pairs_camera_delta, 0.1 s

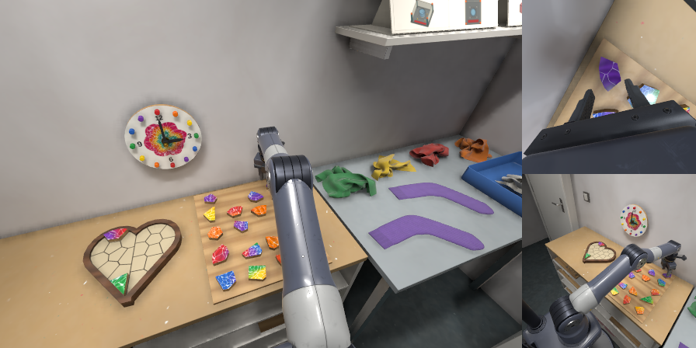R 36 20 1003, 5 68 73, 94 22 -27, 58. Base. Camera 710, 0 -78 -63

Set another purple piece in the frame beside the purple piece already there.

position x=+9 y=-4 z=+12 rotation rx=-0.1 ry=+1.2 rz=+0.9 | base forward=+0 left=+0 turn_left=+0.0
